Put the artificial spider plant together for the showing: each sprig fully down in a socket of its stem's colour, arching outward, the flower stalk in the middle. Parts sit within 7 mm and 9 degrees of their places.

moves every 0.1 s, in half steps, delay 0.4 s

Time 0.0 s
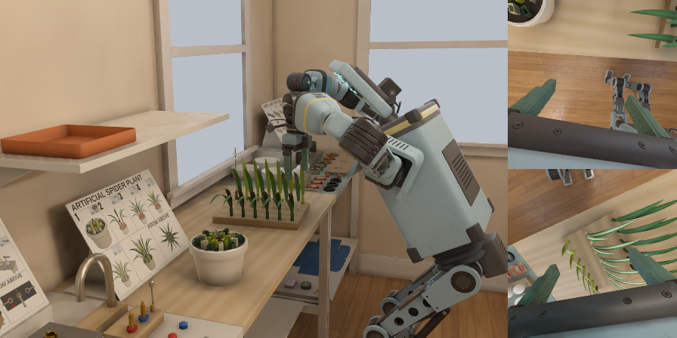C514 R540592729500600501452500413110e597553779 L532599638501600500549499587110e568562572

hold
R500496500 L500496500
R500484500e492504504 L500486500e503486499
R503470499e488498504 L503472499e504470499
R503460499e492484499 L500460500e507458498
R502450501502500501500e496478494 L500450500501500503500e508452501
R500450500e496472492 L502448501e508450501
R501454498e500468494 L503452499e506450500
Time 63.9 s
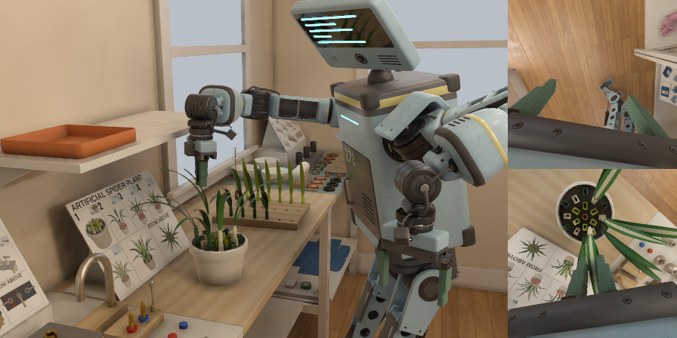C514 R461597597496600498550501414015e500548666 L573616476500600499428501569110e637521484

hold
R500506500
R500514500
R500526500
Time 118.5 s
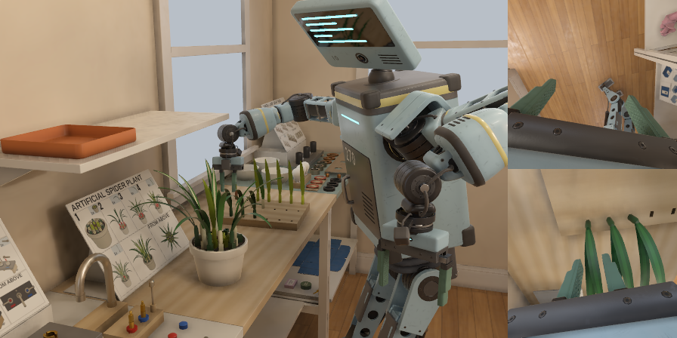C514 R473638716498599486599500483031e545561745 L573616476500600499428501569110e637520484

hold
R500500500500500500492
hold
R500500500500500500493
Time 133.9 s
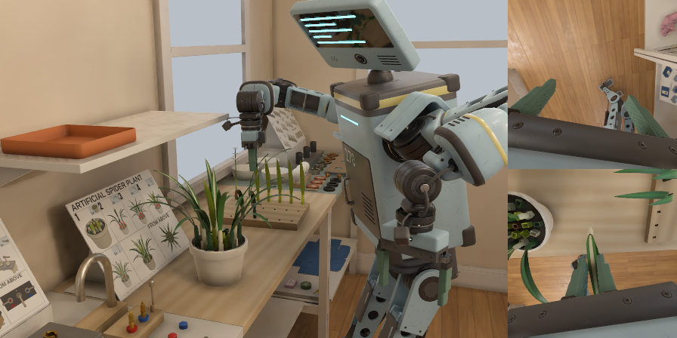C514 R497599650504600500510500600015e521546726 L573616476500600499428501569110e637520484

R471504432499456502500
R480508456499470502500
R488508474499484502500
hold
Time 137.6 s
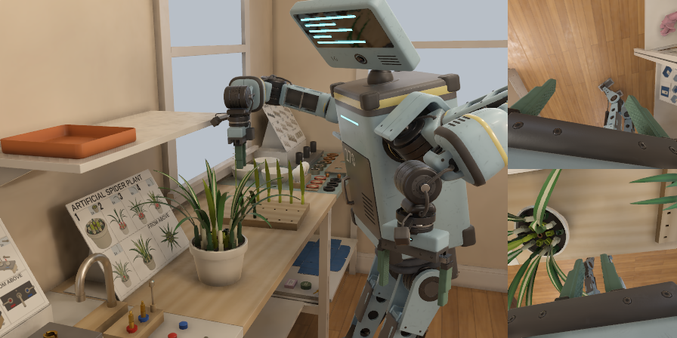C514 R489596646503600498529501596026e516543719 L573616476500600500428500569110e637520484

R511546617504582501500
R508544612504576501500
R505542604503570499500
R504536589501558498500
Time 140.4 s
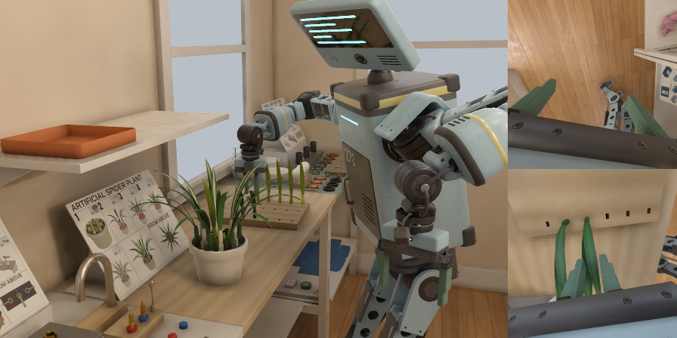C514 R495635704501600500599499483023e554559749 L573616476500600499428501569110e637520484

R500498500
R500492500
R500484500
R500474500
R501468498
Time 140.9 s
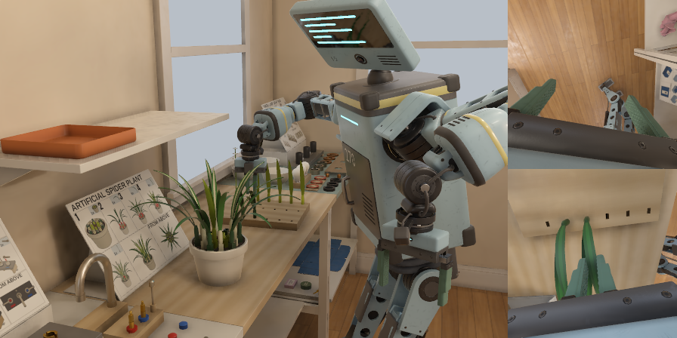C514 R495635704501600500599499483015e554559749 L573616476500600499428501569110e637520484

R501470498
R500478500
R499488502
hold
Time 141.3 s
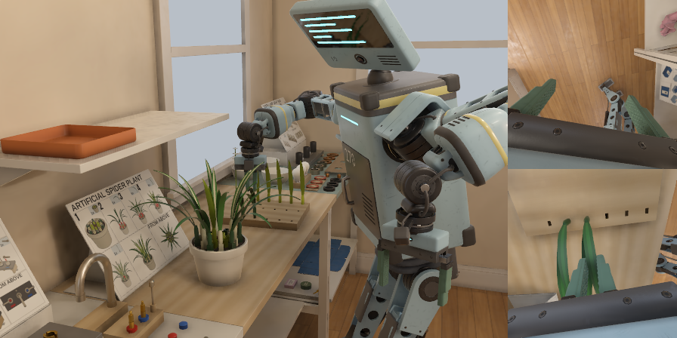C514 R495632704500600500599500483015e554559750 L573616476500600499428501569110e637520484

R500500500
hold
R501500498500498500500
R503494491500492500500
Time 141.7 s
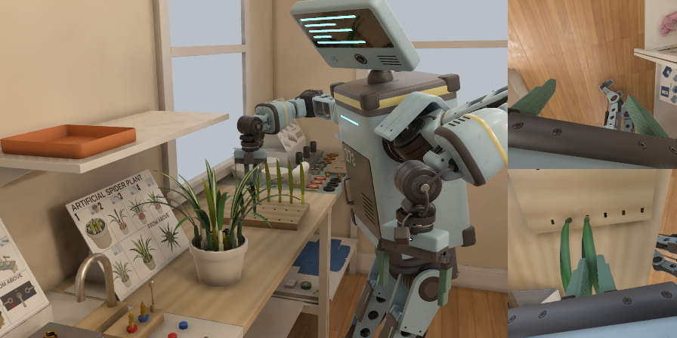C514 R495627704500600500599500483015e555558750 L573616476500600499428501569110e637520484

R506490483500484500500
R507486475500476500500
R509486469500468500500
R509486463500462500500
R509486458500456500500
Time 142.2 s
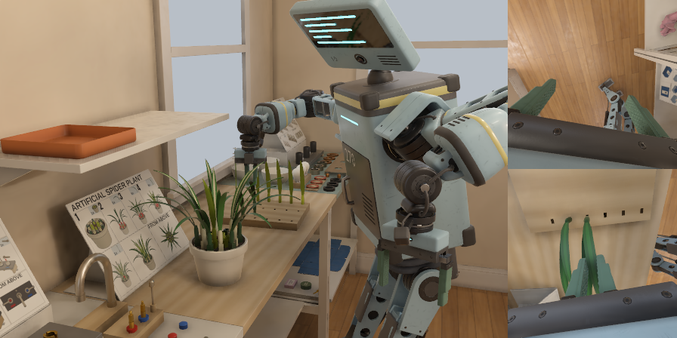C514 R495626703501600500599499485015e555558750 L573616476500600499428501569110e637520484

R506480447500442500500
R504476436500428500500e456482480
R501472428498416499500e446476472
R497468427498410499500
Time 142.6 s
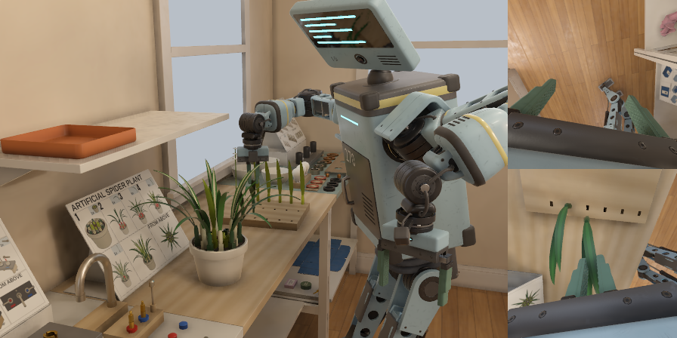C514 R497623696500600500600500510015e553558749 L573616476500600499428501569110e637520484

R492468427500408500500
R485466429500408500500
R481468429499408497500
R478468430499406497500e444476450
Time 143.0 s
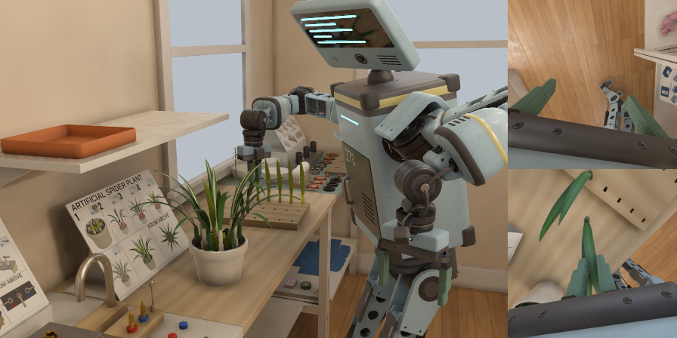C514 R498618683500600500581500559015e543554745 L573616476500600499428501569110e637520484

R475468434498406499500e447474447
R473468435498408499500e450478446
R469472433500408500500e451486442
R465468432499408502500e454484439
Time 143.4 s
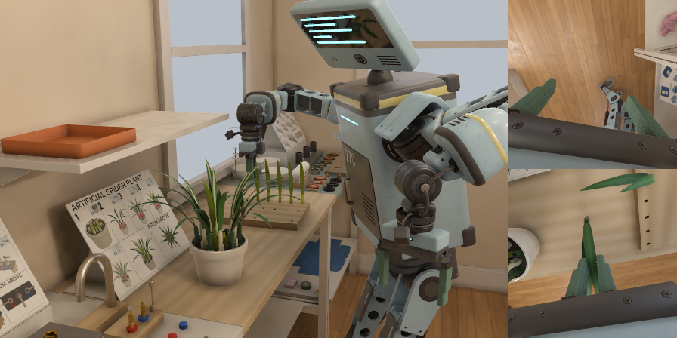C514 R496611667501600501523499597015e530550735 L573616476500600499428501569110e637520484

R465476432500408500500e457488437
R464486436500410500500e460496439
R465488443497422501500
R474498454497438501500
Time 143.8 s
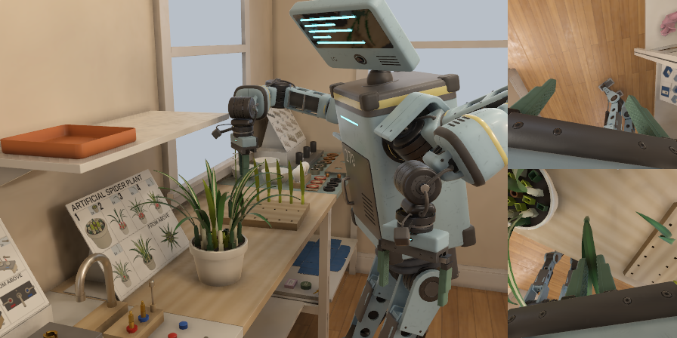C514 R490604652501600501453499588015e518545723 L573616476500600499428501569110e637520484

R484506469500458500500
R490506481500476500500
R495504492499490502500
hold
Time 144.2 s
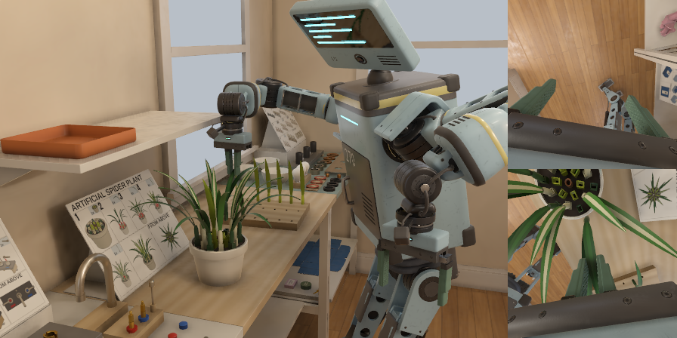C514 R483600639500600502412500547015e510544709 L573616476500600499428501569110e637520484

R500500500500500500500
hold
hold
R502506501
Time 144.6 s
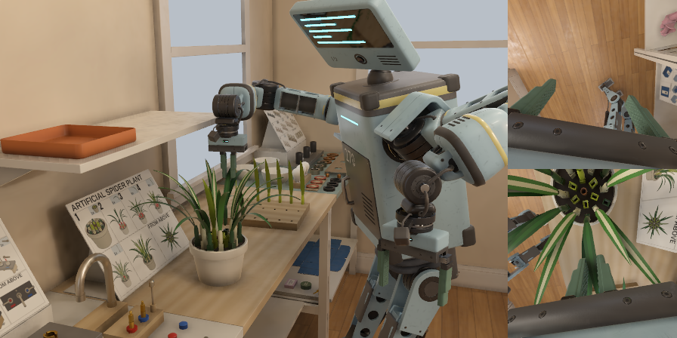C514 R479601633500600501402500521015e507545705 L573616476500600499428501569110e637520484

R504514501
R502524501
R500534500
R500536500
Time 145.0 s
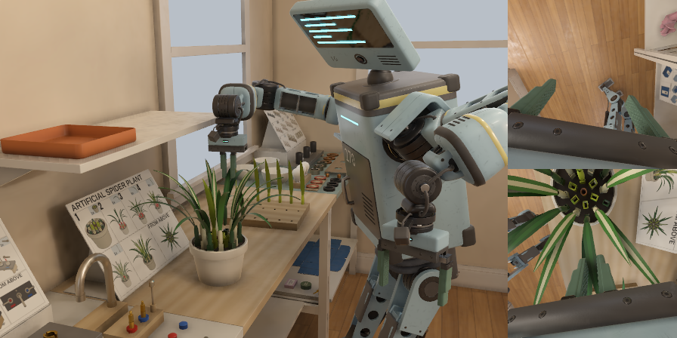C514 R479601633500600501402499520015e507545705 L573616476500600499428501569110e637520484

R500530500
R500518500
hold
R500502500
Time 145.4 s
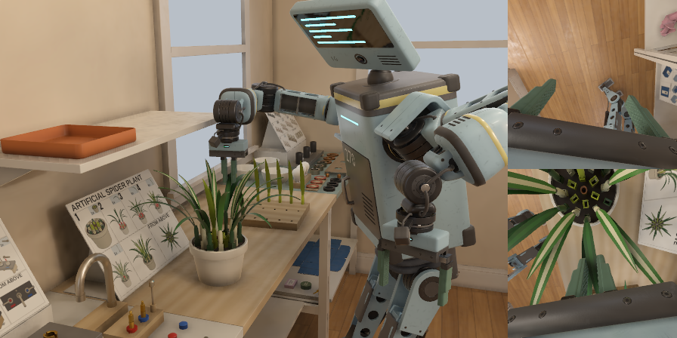C514 R480606633500600501402499520015e507547705 L573616476500600499428501569110e637520484

hold
R500502500501500498511
hold
hold
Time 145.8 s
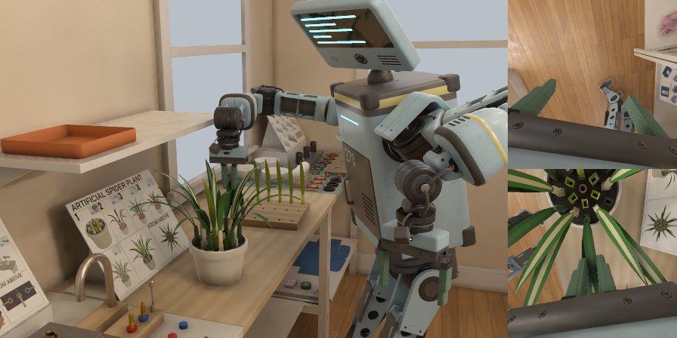C514 R480610633499600501402499520015e507549705 L573616476500600499428500569110e637520484

hold
R500496500
R500486500
R500472500
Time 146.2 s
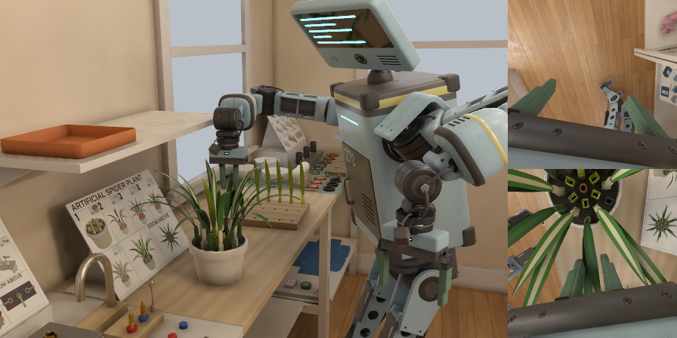C514 R480610633500600501402500520026e506550705 L573616476500600499428501569110e637520484

R504458506499506502500
R510450514500518500500e512468515
R523460536500542500500
R537478556500564500500
R544492571501580498500
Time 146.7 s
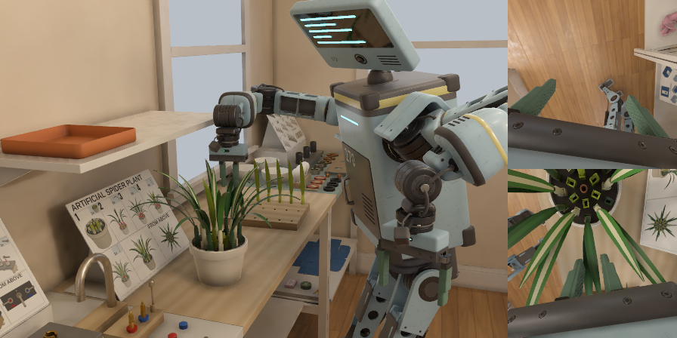C514 R480607633500600501402500520026e507548705 L573616476500600499428501569110e637520484

R547502577501588498500
R546510578503590497500
R544516578505590493500e555506565
R538520576503588491500e557510561
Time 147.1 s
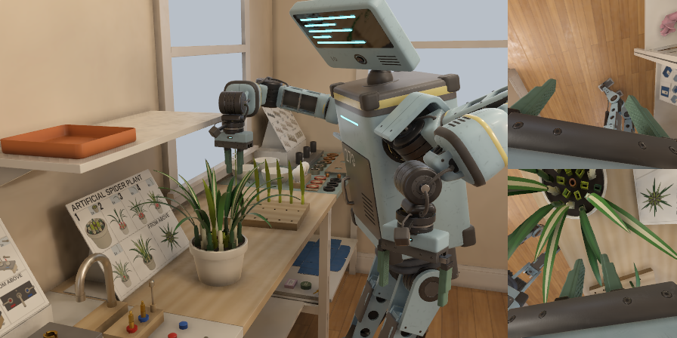C514 R485599641500600501413499549026e512543713 L573616476500600500428500569110e637520484

R531522573502586490500e558518557
R526526569500580489500e558522551
R522522563500574489505
R515524563497574490500
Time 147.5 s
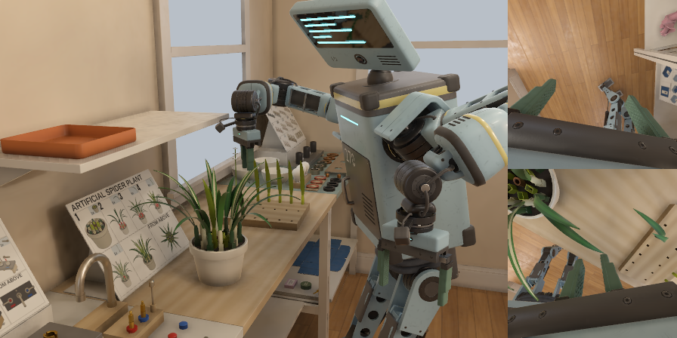C514 R495601658503600502463500593026e523545728 L573616476500600499428500569110e637520484

R510524565497576490500
R503526573495580490500
R495528579493584491500
R483530583491586495500
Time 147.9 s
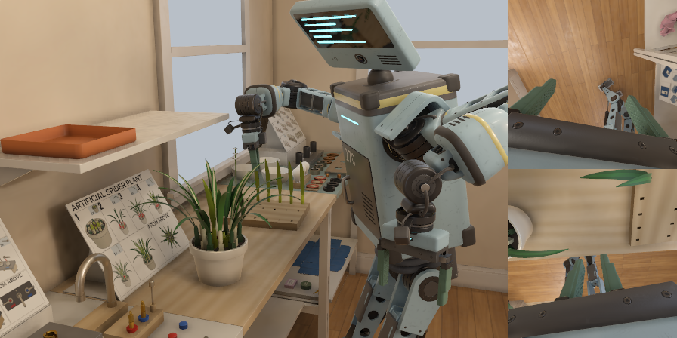C514 R500605672510599498518500598026e536549740 L573616476500600499428500569110e637520484

R472530583492584497500
R459530585494580498500
R448530579496572499500
R448528566500558500500
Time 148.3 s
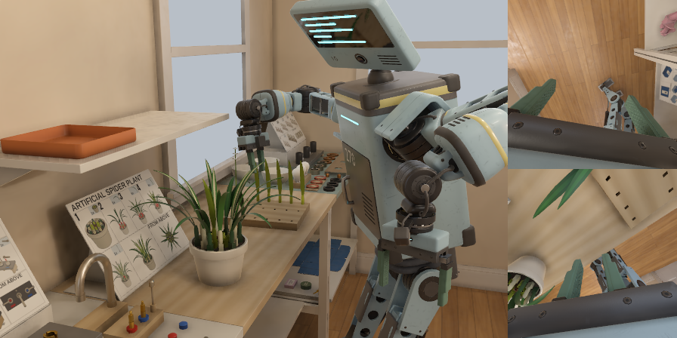C514 R501611689513598485577500564031e552555749 L573616476500600499428500569110e637520484

R456522552502544501500
R469516533502528501500
R481510518500516500500
R491506507
